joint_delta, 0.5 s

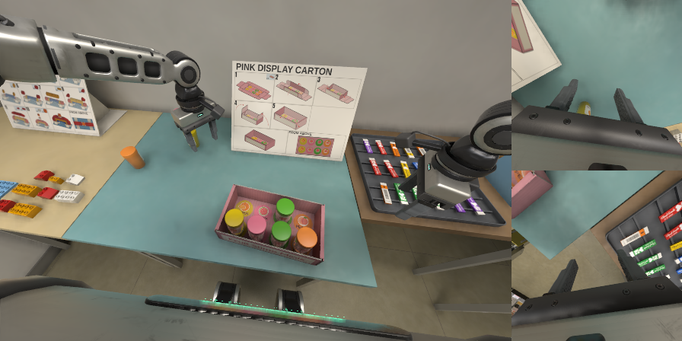R joints 101 79 -109 125 87 -82 -18, 339 -318 127, 0 0 -100, 90 -43 0, 73. L joints 104 37 -121 86 104 -69 -85, 500 211 114, -1 0 -100, -78 63 0, 67. Torso joints 417. Base. Head 6 52. Camera 115 8 483, 61 6 -79, 10 -99 0

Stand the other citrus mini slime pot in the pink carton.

R501500501500501499500500 L430458531190552451248504 B500500500
